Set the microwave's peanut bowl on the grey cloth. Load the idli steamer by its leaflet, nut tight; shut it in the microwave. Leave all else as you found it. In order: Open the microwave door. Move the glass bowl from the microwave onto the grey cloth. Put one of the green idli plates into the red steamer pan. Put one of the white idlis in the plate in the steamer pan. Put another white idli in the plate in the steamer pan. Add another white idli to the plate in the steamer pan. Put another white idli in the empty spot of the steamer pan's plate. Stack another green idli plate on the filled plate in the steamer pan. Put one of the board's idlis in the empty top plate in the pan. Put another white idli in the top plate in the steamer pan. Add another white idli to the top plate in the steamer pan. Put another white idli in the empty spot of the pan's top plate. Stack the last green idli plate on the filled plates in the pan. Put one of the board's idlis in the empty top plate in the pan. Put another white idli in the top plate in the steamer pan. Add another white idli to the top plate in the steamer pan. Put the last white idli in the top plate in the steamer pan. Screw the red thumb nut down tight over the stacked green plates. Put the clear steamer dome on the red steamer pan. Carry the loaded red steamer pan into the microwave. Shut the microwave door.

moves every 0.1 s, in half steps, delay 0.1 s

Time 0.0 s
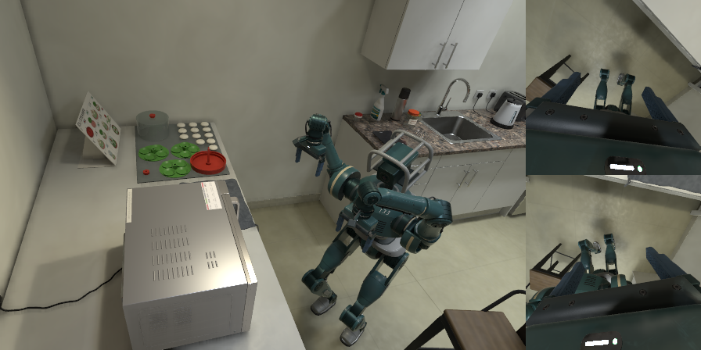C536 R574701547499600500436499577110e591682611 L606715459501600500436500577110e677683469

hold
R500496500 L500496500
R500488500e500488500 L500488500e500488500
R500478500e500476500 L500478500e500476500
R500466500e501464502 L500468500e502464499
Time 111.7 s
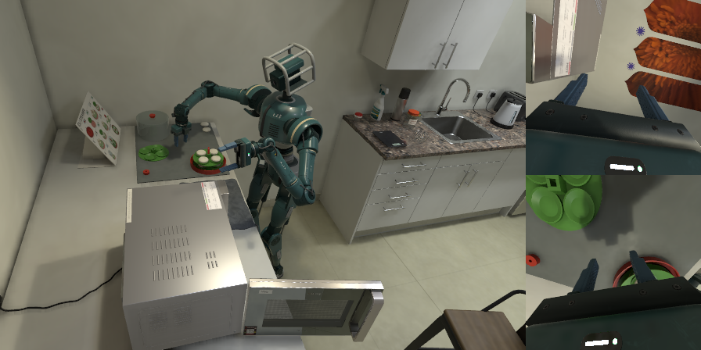C536 R410760668493600506562500578056e443702734 L481685523417508445491400498088e575736543

R391502512495520498500
R391502512497518497500
R395500511496518495500
R407500510497516497500e483494429
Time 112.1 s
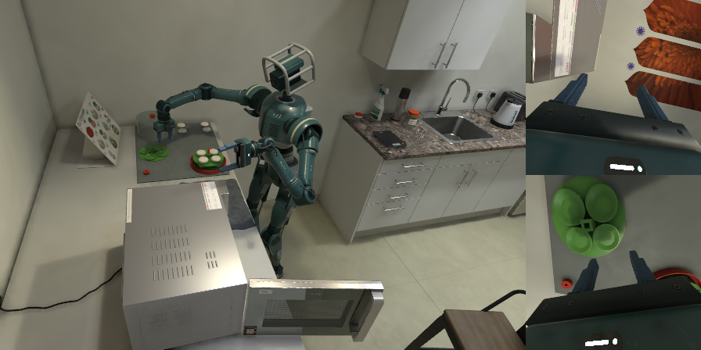C536 R387760671498600503573500569056e440703726 L481685524417508445491400498088e575736543

R424500508497512499500
R431498505497510499500
R456500502499508498500
R483502500
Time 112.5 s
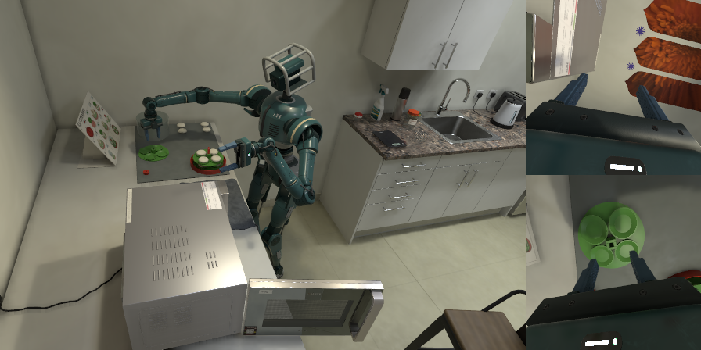C536 R371760673501600500579499561056e437703710 L481685523417508445491400498088e575737543

hold
hold
R500536500501502502488
R502570499
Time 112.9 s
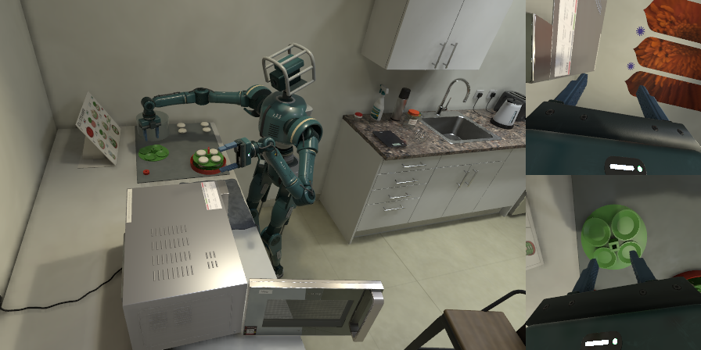C536 R370762673501600500580500561051e437704706 L481685523417508445492400498088e575737543

R504584499501502502500
R502572499
R502558499
R500542500
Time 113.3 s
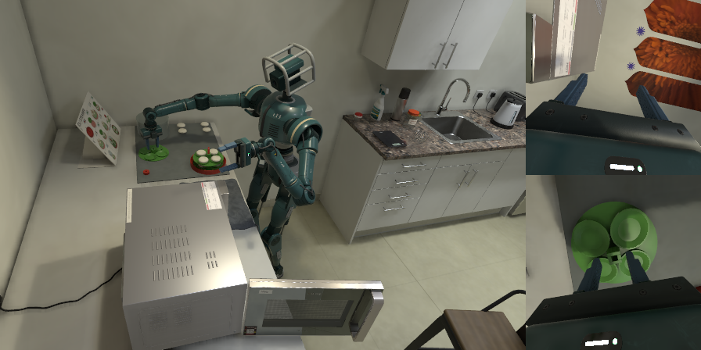C536 R371777673500600501580500560044e438710705 L481685523417508445491400498088e575737543

R500522500
hold
R500500500
R500500500500500500466
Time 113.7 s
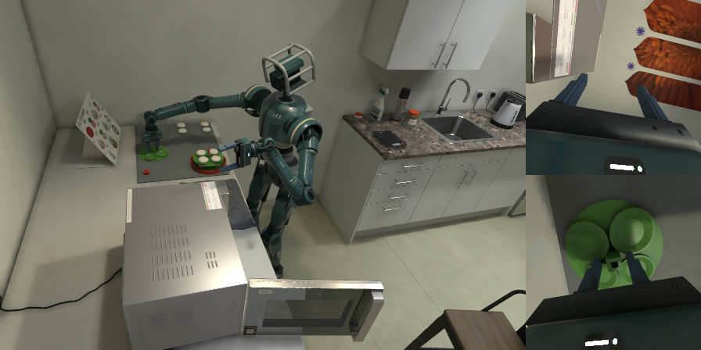C536 R371781673500600500580500560044e438713703 L481685523417508445492400498088e575737543

hold
hold
hold
hold
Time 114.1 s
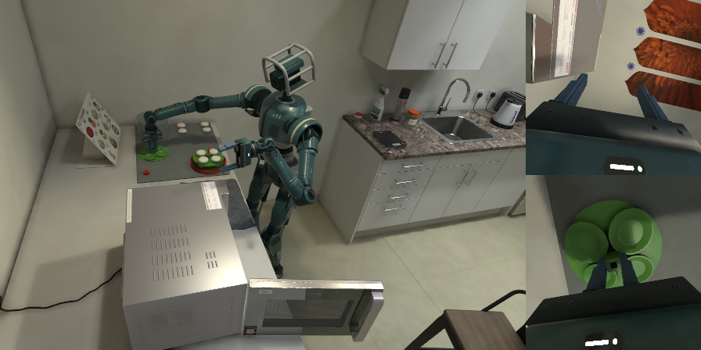C536 R371781673500600500580500560024e438713703 L481685523417508445492400498088e575737543

hold
R500492500
R500456500
R499414498
R500392500e492448523
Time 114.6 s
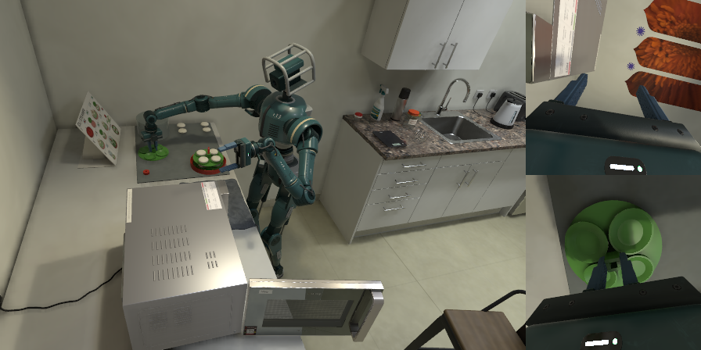C536 R371778673500600501580500560024e438711704 L480685523417508445491400498088e575737543

R502392499e497446520
R512400498499498498500e499450524
R526414496499492498500
R546442491500480500500
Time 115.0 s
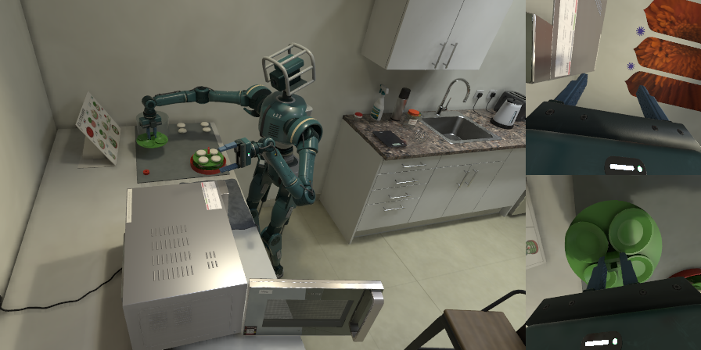C536 R373753673500600500579500561024e437699712 L480685523417508445491400498088e575736543

R567472489500470500500
R580492486499464498500
R587500486499462498500
R589502485499462498500
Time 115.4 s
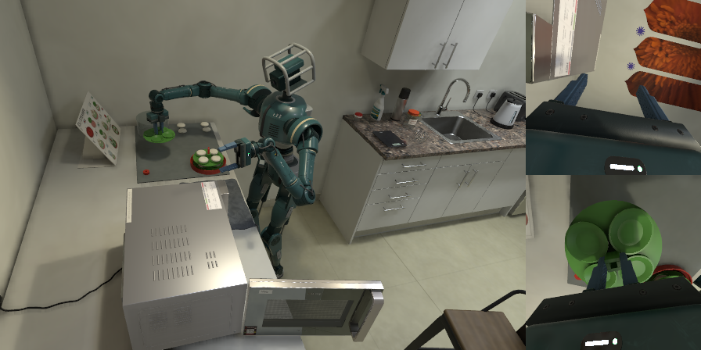C536 R384747671499600500567500575024e439698722 L480685523417508445492400498088e575736543

R589500485499462498500
R589500485499462498500
R589502485499462498500
R588502483501462497500e506494521
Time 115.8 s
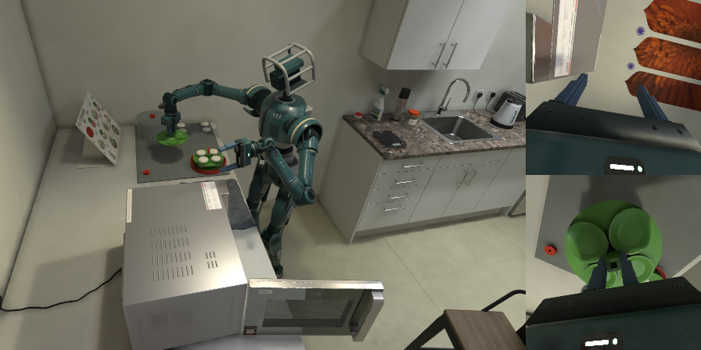C536 R405747667499600500540500592024e442699733 L481685523417508445492400498088e575736543

R588500483501462497500
R588498483499462498500
R589500485499464498500
R587500486499464498500
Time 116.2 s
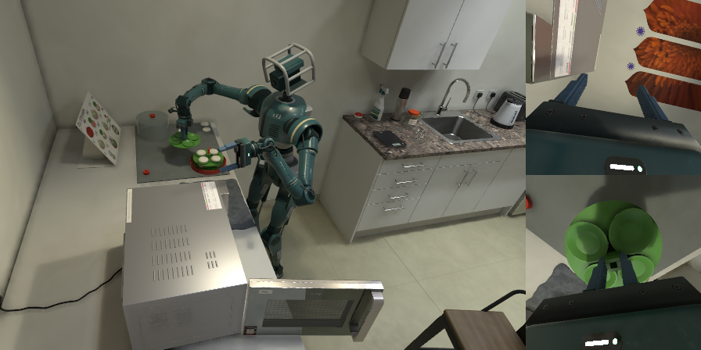C536 R422747664499600500517500599024e443698735 L481685523417508445491400498088e575737543

R587500486499462498500
R589500485499462498500
R587500486499464498500
R577504487499468498500
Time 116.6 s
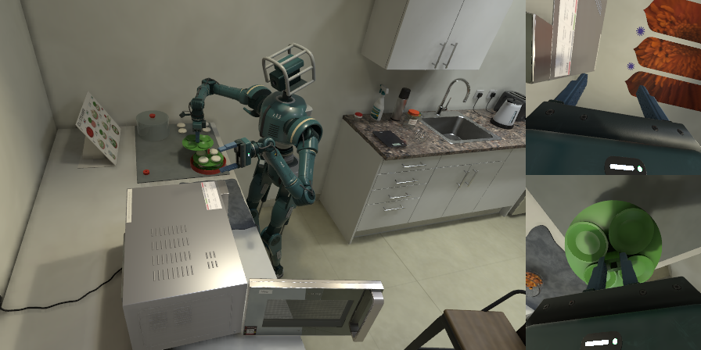C536 R443748660499600500486500599024e443699734 L481685523417508445491400498088e575737543

R564508488500472500500
R538508494500484500500
hold
R500500500
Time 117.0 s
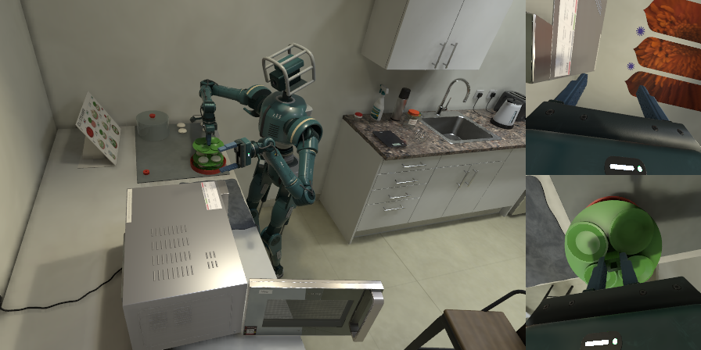C536 R454749658499600500470500595024e442700732 L481685523417508445492400498088e575737543

hold
hold
hold
R500504500
R497508499
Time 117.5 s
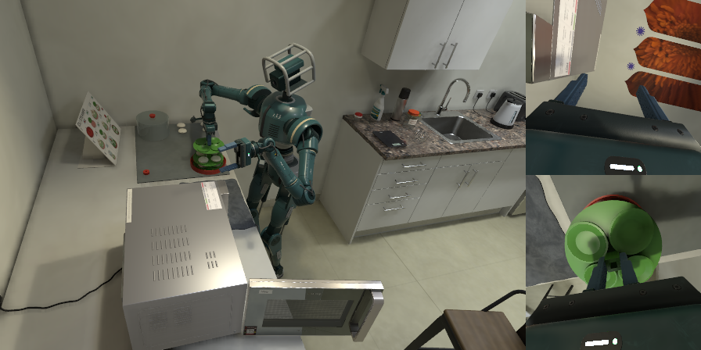C536 R453749658500600500470500596024e442700732 L481685523417508445492400498088e575737543

R499512498
R500512500
R500510500
R500510500
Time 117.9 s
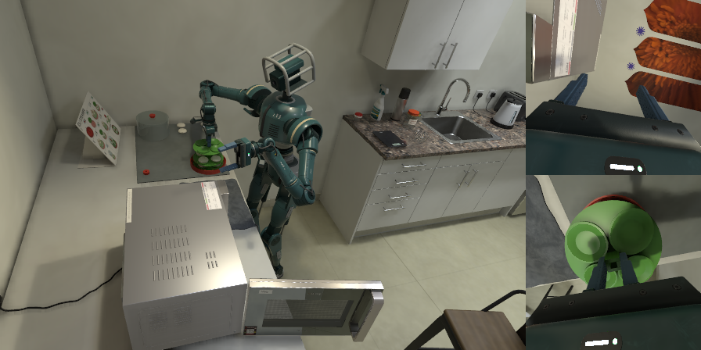C536 R453752658500600500470500596024e442701731 L481685523417508445491400498088e575737543

R500510500
R500510500
R500510500
R500510500
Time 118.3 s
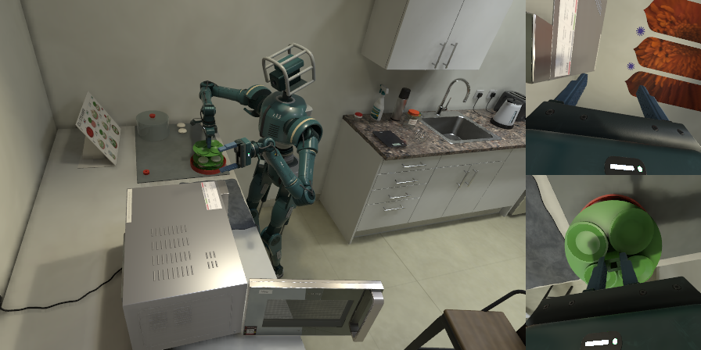C536 R453754657500600500470500596024e442702732 L481685523417508445491400498088e575737543

R500510500
R500510500
hold
hold
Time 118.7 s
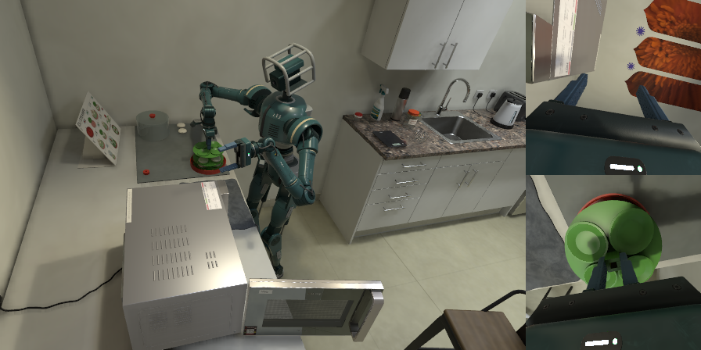C536 R453756657500600500470500596024e442703732 L481685523417508445491400498088e575737543

hold
R500516500500498500500
R500530500e500502500
R500530500e500502500
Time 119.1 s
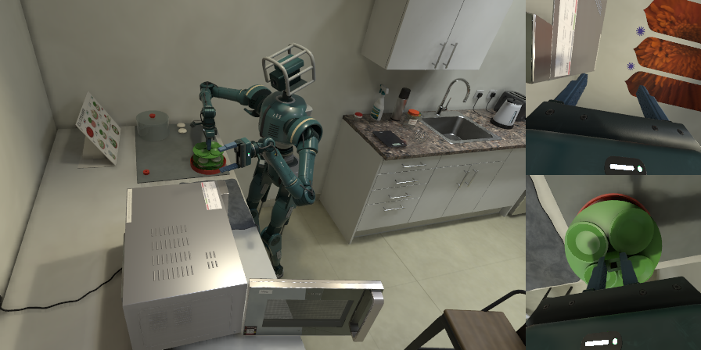C536 R453759657500600500470500595024e442703731 L481685523417508445492400498088e575737543

R500518500500500500516e500502500
R500510500e500504500
Re500502500
hold
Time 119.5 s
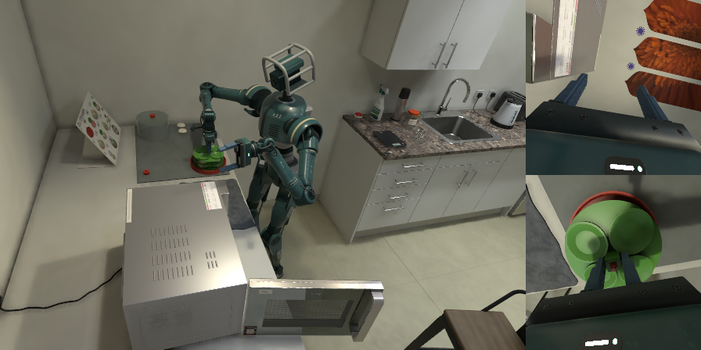C536 R453762657500600500470500595033e442704731 L481685523417508445492400498088e575737543

R501492502
R498454505
R492418512500504500528
R478430537501516502500
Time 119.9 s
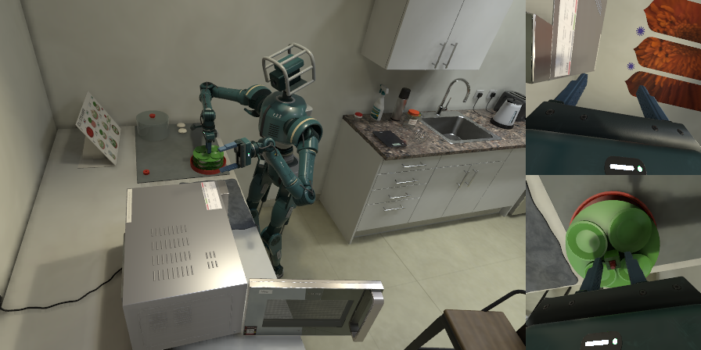C536 R453756658500600500470500595040e442701733 L480685523417508445491400498088e575736543

R462464562501528504500
R450488582503536503500
R447496589503538503500
R445500590502538506500
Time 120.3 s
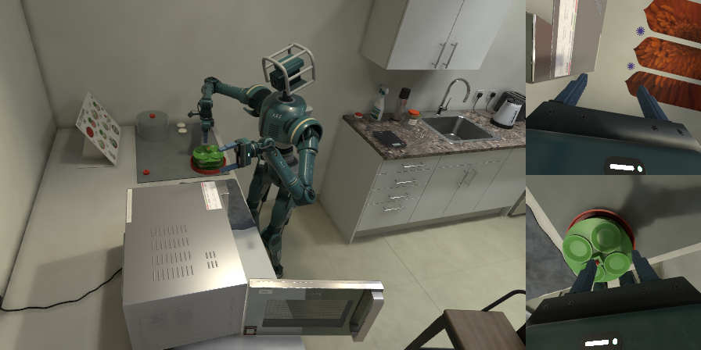C536 R445748672498600501490499600068e450699748 L480685524417508445492400498088e575737543

R445502590502538506500
R446502592504538505500
R444500593504538505500
R443500591502538506500
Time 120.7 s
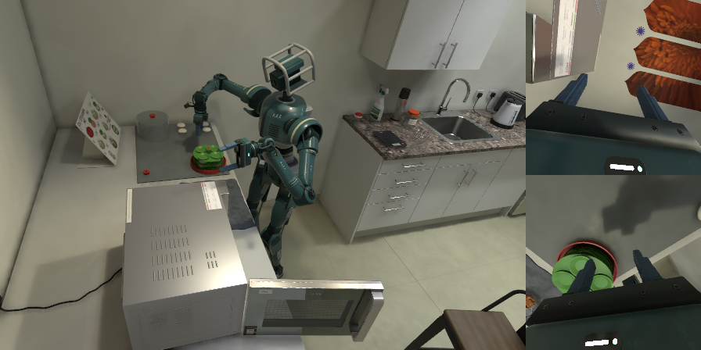C536 R433748692495600504519497598068e462698761 L481685523417508445492400498088e575736543

R445500590502538506500
R446500592504538505500
R446500592504538505500
R447500589502538506500
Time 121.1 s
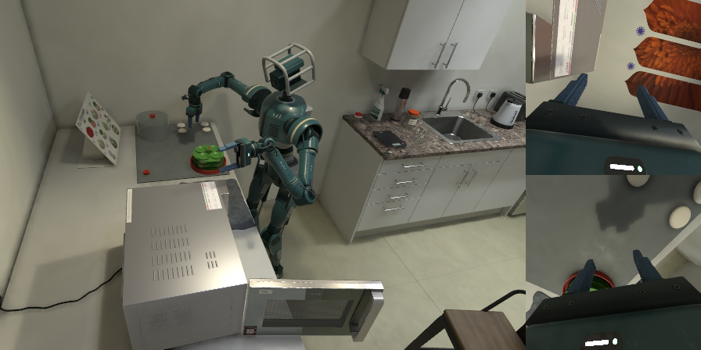C536 R422748712493600507546497589068e471697768 L481685523417508445492400498088e575736543

R447500589502538506500
R446500592504538505500
R446500592504538505500
R448500591502538506500e504504505
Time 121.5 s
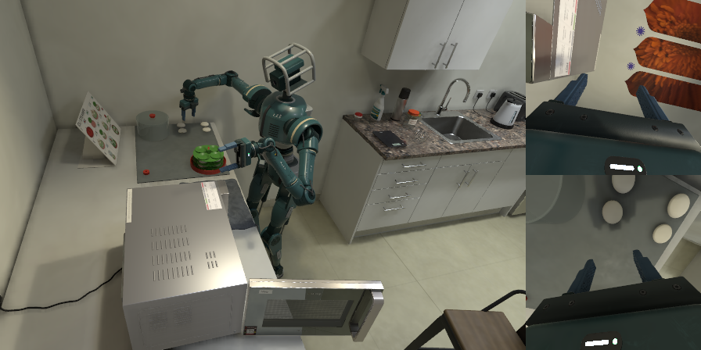C536 R412748729493599510566497575068e474696771 L481685523417508445492400498088e575736543

R449502589502538506500e498506501
R452512581504538505500
R459524570504536505500
R464546561504528505500
